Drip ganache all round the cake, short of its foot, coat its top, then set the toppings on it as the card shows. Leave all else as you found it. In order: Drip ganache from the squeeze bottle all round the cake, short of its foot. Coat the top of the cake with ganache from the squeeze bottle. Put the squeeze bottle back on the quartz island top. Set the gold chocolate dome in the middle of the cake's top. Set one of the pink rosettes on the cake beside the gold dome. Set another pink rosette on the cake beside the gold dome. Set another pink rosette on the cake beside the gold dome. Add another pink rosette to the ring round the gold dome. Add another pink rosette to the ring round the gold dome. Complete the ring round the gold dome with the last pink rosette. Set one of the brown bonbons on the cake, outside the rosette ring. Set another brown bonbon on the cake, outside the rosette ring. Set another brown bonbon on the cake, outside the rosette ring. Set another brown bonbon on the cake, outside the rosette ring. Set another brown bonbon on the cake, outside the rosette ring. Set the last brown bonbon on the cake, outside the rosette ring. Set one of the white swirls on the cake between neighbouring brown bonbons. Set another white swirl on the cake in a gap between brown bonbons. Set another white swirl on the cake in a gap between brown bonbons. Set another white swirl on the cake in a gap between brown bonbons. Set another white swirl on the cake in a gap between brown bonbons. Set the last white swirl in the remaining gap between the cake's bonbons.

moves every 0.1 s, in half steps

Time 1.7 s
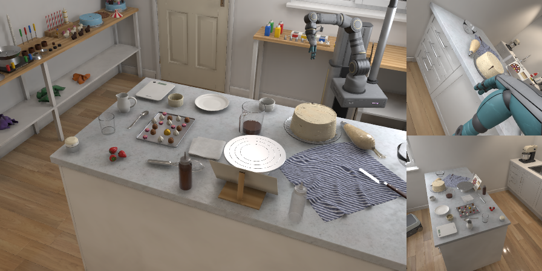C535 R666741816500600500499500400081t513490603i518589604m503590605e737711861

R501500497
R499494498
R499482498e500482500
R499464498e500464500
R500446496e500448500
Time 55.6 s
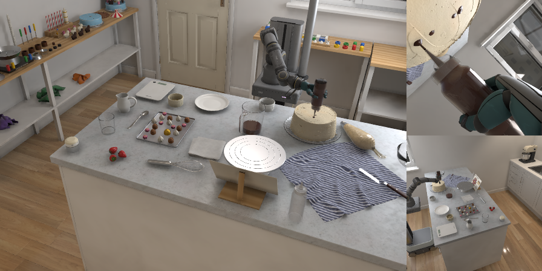C535 R642732667528504404596500528032t513518604i518565605m504559605e591698776

hold
hold
hold
Rt500512498i500493499m500493497
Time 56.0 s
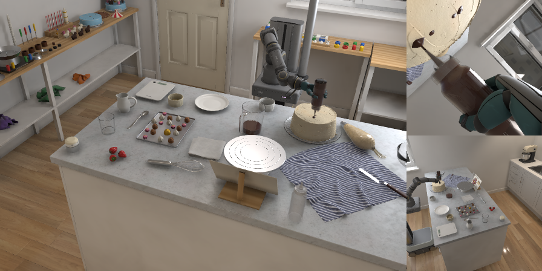C535 R642732667528504404596500528031t513518604i518565605m503559605e591698776

Rt499510499i500495500m500493498
Rt499508499i500496500
Rt499508499i499497500
Rt499508499m501493498
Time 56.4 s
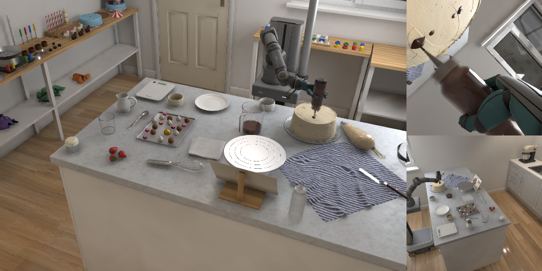C535 R642732667528504404596500528033t513517604i518566605m503559605e591698776

R502496504t499507499m501494498
R517498514i500497500
R536498528
R561500543
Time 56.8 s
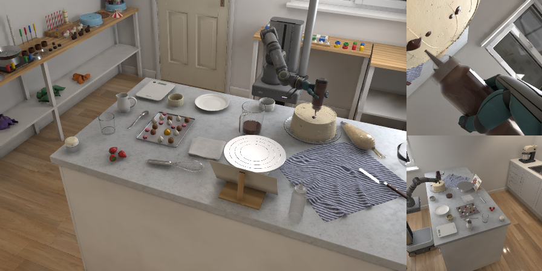C535 R644732669528504404596500528033t513517604i518566605m504559605e591697777

R580500556
R590500565
R591502567t500507499
R579502559
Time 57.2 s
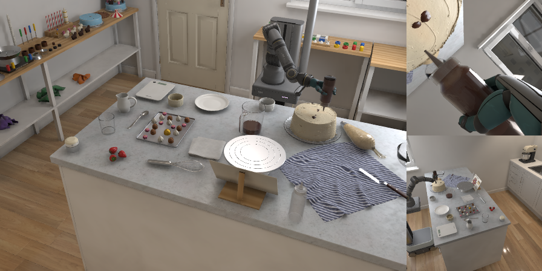C535 R657732677528503404596500528033t513517604i518566605m504559605e595693781

R562502547503498501500i499497500e515486515
R537500529
hold
R505498506
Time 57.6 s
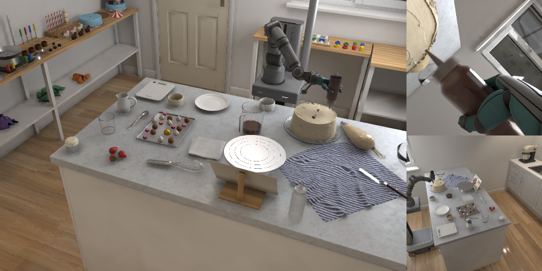C535 R665733683528504404596500528034t513517604i518567605m504559605e597691783

hold
hold
hold
R518498501
R535498500
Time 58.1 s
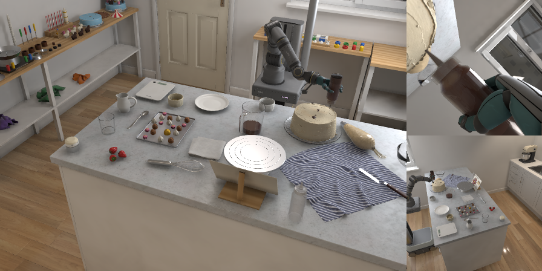C535 R666733683528505404596500528034t513517604i518567605m504559605e597691783

R536500502
hold
hold
hold
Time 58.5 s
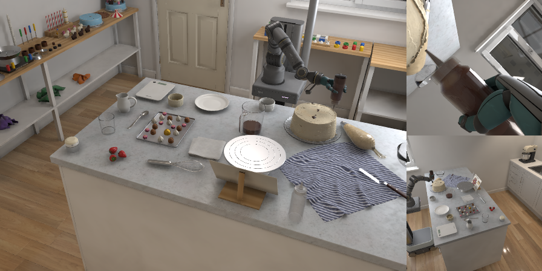C535 R671733683528505404596500528034t513517604i518567605m504559605e598692782

hold
Rt499508499i500496500
Rt500515497i500491499m500492497
Rt500518497i499490499m500491497
Ri499490499
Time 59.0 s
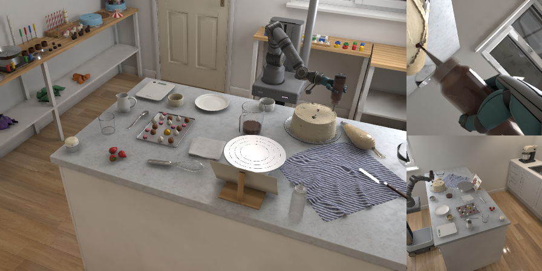C535 R671733683528505404596500529031t513518604i518565604m504559605e598692782

Rm500491497
Rt500516497
hold
hold
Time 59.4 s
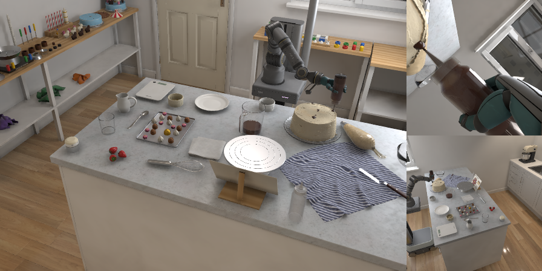C535 R671733683528505404596500529031t513518604i518565604m504559605e598692782

hold
hold
hold
hold
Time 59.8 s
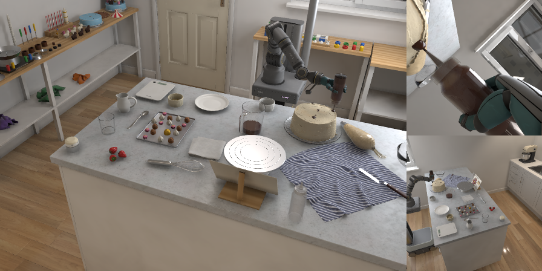C535 R671733683528505404596500529031t513518604i518565604m504559605e598692782

hold
Rt499513497i500493499m500492497
R497496503t499510499i500494500m500493498
R493496518t499509499i500495500
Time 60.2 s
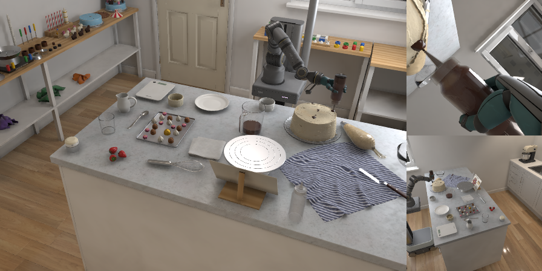C535 R671733684529505404596500529032t513518604i518566605m503559605e598692782

R486496533t499508499i499496500
R486498533t499508499i499496500
Rt499507499m500494498
Ri500497500
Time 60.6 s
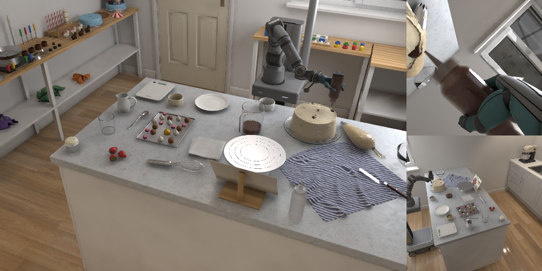C535 R669733688529504404596500529033t513517604i518566605m503559605e599689786

hold
Rm501495498
hold
Rt500509499i499495500m501494498
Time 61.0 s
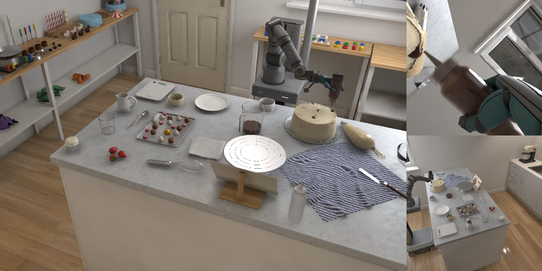C535 R669733688529504404596500529033t513517604i518566605m504559605e599689786

Rt500515497i499491499m500492497
R497496503t501518496i499490499m500491497
Ri499490499
Rt500516497m500491497
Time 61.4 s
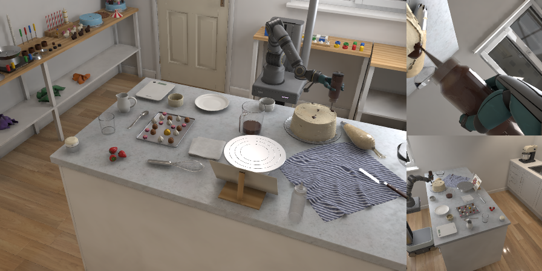C535 R669733688528505404596500529031t513519603i518565605m504559605e599689786

hold
hold
hold
hold
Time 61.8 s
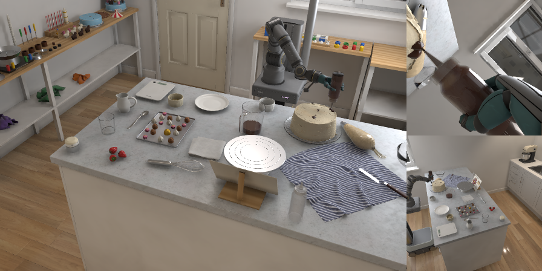C535 R669733688528505404596500529031t513518604i518565605m503558605e599689786

hold
hold
hold
hold
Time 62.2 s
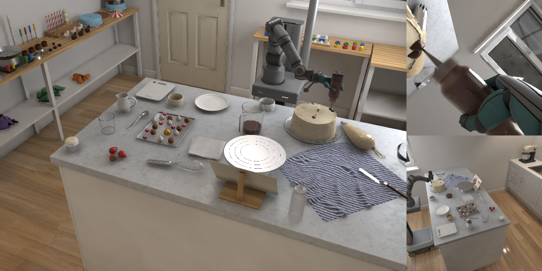C535 R669733688529505404596500529031t513518604i518565605m503558605e599689786

hold
Rt500513498i500493499m500492497
R496498502t499510499i500495500m500493498
R488498516t499509499i500496500
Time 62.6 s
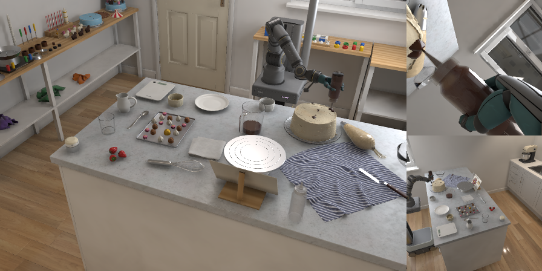C535 R669733688529505404596500529032t513517604i518565605m503558605e599689786

R478498529t499508499i499497500m501494498
R478498529
Rt500508499i499497500
Rt500507499m500495498
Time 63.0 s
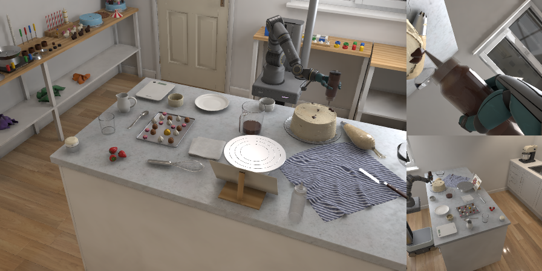C535 R666733692528504404596500529033t513517604i517566605m504559605e600687790

hold
hold
R496498502t499509499i500495500m500494498
R497496503t500515497i500491499m500492497
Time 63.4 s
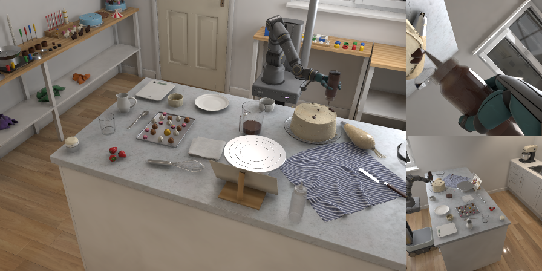C535 R666733692529504404596500529033t513517604i518566605m504559605e600687791

Rt500518497i500490499
Rm500491497
hold
Rt500516497
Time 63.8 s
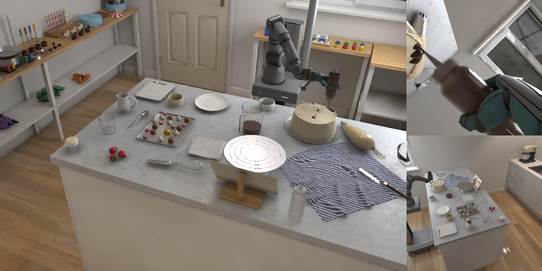C535 R666733693528505404596500529031t513518604i518565605m503558605e600686791

hold
hold
hold
hold
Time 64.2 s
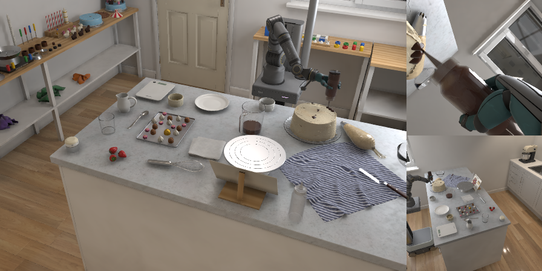C535 R666733693529505404596500529031t513518604i518565605m503558605e600686791

hold
hold
hold
Rt500513497i499493499m501493497
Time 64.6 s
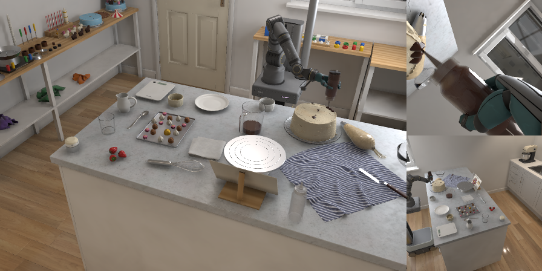C535 R666733693529505404596500529031t513518604i518565605m503558605e600686791

R495498502t500510499i499494500m501493498
R484500514t499509499i499495500m501494498
R471500524t499508499i499496500
R471498524t499508499i499496500
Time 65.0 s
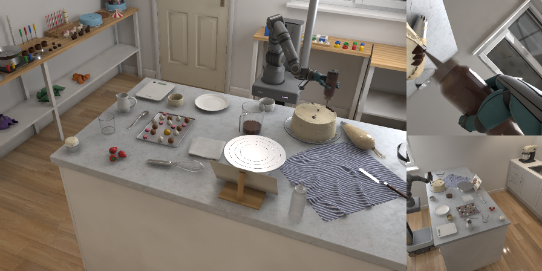C535 R664733695529505404596500529033t513517604i518566605m504559605e601686793

Rt499507499m500494498
Ri500497500m500495498
hold
hold
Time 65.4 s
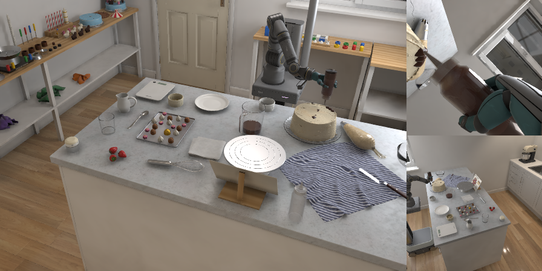C535 R662733696529505404596500529033t513517604i518566605m504559605e602685795

Rt500507499
hold
R497498499
hold
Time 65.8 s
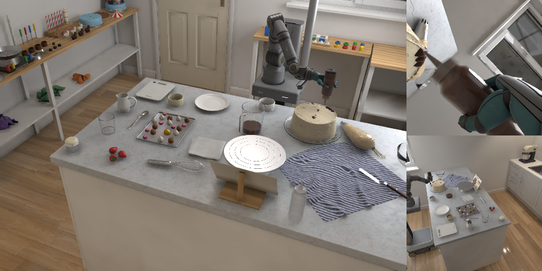C535 R662733696529505404596500529033t513517604i518567605m504559605e602685795

hold
hold
R497498503
hold
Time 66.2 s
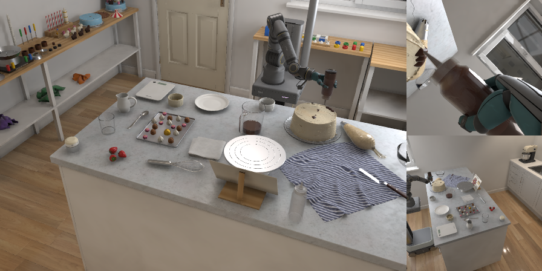C535 R662733696528505404596500529033t513517604i518567605m504559605e602685795

hold
hold
hold
Rt500512499i499494500m500494498
Rt500517497i499490499m500492497
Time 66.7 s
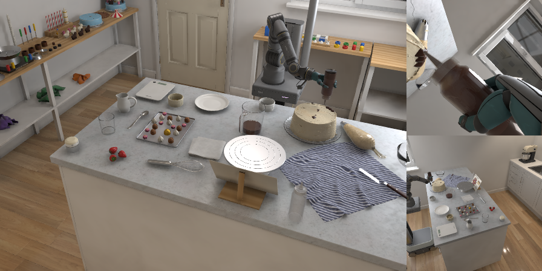C535 R662733696528505404596500529033t513517604i518567605m504559605e602685795

Rt500518496i499489499
Rm500491497
hold
hold
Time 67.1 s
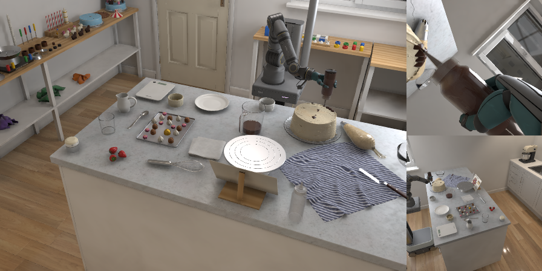C535 R662733696529505404596500529030t513519603i518565605m504558605e602685795

hold
hold
hold
hold
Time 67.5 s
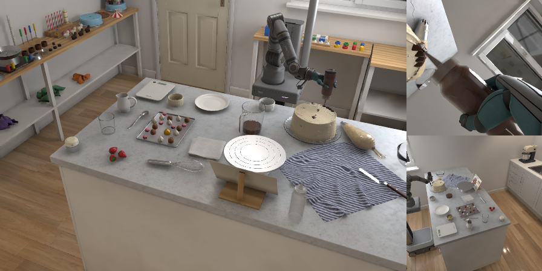C535 R662733696529505404596500529030t513519603i518565605m504558605e602685795

hold
hold
hold
Rt500512498i499492499m500493497
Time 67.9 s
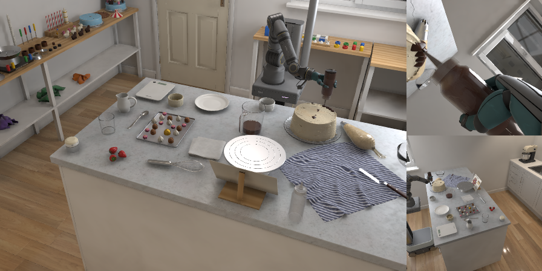C535 R662733696529505404596500529030t513519603i518565605m504558605e602685795

R495498504t499509499i500494500m500494498
R482498513t499508499i500495500
R468498521t499508499i500496500
R470498520t499508499i499496500m501495498
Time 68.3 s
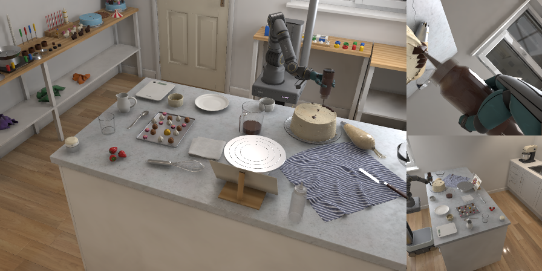C535 R659733698528504404596500528032t513517604i518566605m503558605e603684797

Rt499507500
R490498507i499497500
hold
Rt500508499m500496499
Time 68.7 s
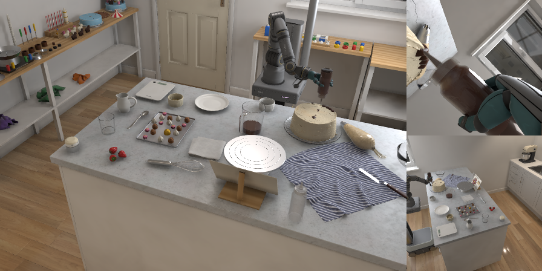C535 R658733699529505404596500529034t513516605i517567605m504559605e604683799

hold
Rt500510498m500495498
R497498499t500516497i500491499m500492497
Rt500518496i500489499m500491497
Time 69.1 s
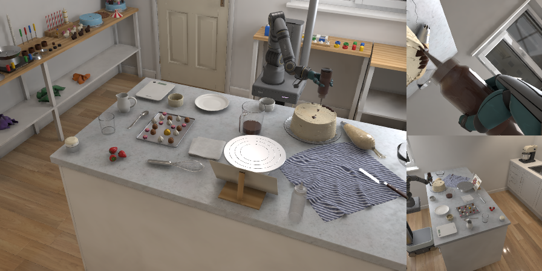C535 R658733699529504404596500529032t513518604i518566605m504559605e604683799

hold
Ri499490499
hold
hold
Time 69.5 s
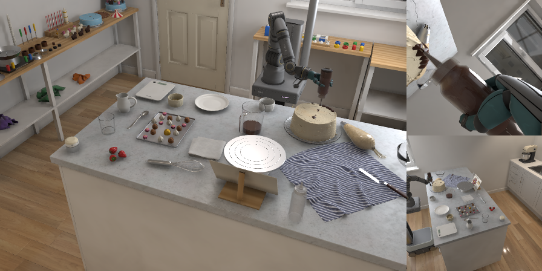C535 R658733699529505404596500529030t513519604i518565605m504558605e603683799

hold
hold
hold
hold
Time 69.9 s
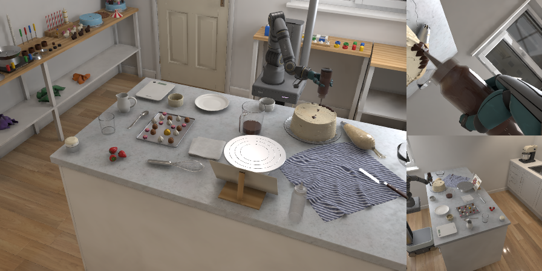C535 R658733699529505404596500529030t513519604i517565605m504558605e603683799

hold
hold
hold
Rt500512498i500493499m500493497
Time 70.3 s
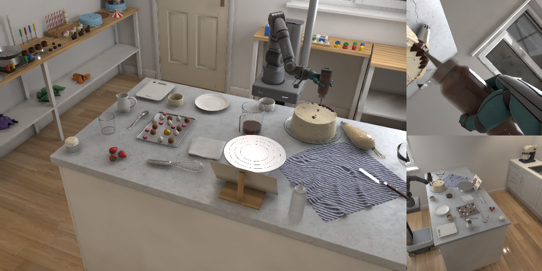C535 R658733699529505404596500529030t513519604i517565605m504558605e603683799

R495498502t500510499i500494500m500494498
R480498509t499508499i500496500
R465498515t499508499
R467498515t500508499i499496500m500495498
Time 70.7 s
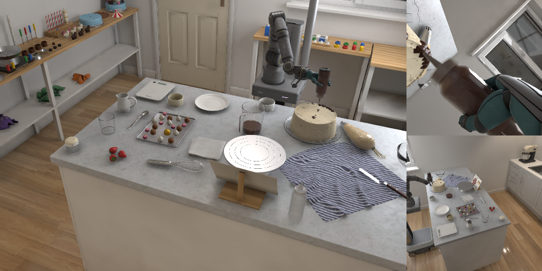C535 R655733701528504404596500529032t513517604i518566605m504558605e604683800

Rt500507499i499497500
hold
hold
hold
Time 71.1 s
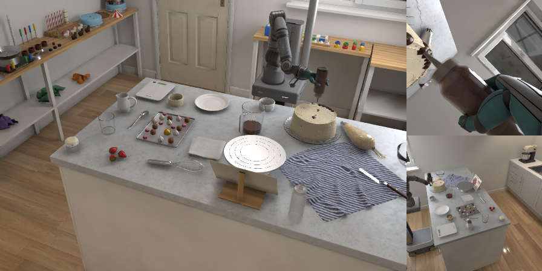C535 R653733701529504404596500529033t513517604i517566605m503558605e605682802

Rt500512498i500493499m500494498
Rt500517497i500490499m500492498
Rt500518496m500492497
hold
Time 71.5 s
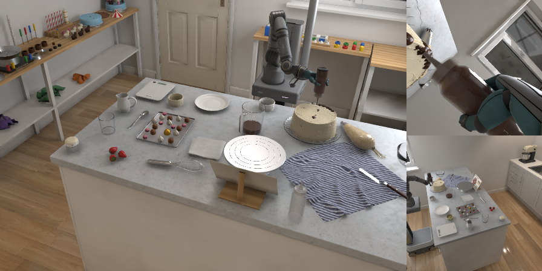C535 R653733701529504404596500529030t513519604i518565604m503558605e605682802

Rt500516497i499491499
hold
hold
hold
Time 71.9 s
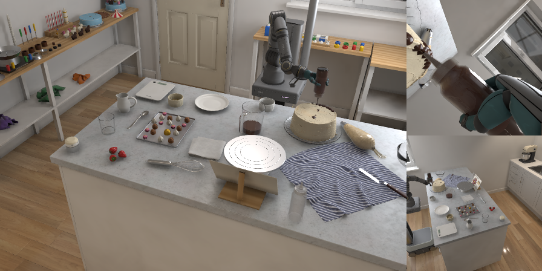C535 R653733701529504404596500529030t513519604i517565604m503558605e605682802

hold
hold
hold
hold
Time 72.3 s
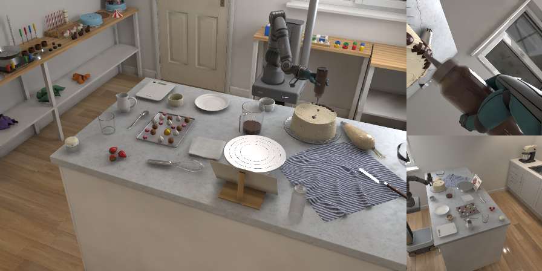C535 R653733701529504404596500529030t513519604i517565604m503558605e605682802

hold
Rt500512498i500493500m501493498
R494498501t499510499i500495500m501494498
R478498505t499509499i500496500
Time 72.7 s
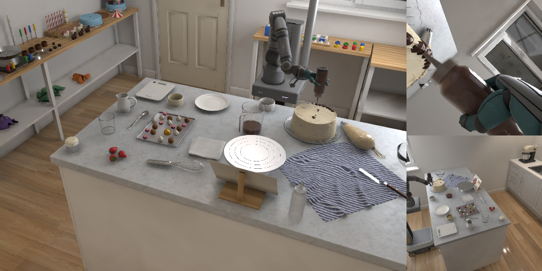C535 R653733701529504404596500529031t513518604i518565605m504558605e605682802

R461498511t499508499m500495498
R464498512t499508499i499496500
Rt499507499i499497500
hold
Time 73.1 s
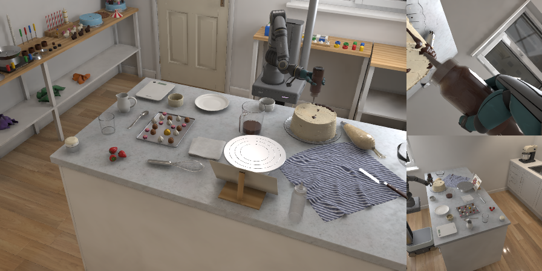C535 R648733703529504404596500529032t512517604i518566605m503558605e606682803

Rt500507499
R496498500m500496499
hold
Rt500509499i500496500m501495499
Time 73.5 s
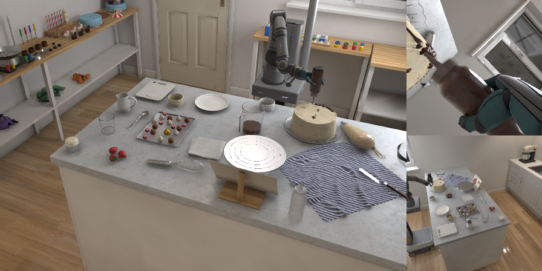C535 R648733703529504404596500529033t513517604i517566605m503558605e606682803

R498498501t500515497i500491499m501493497
Rt500518496i499490499m501492497
Ri499490499m500492497
Rt500516497
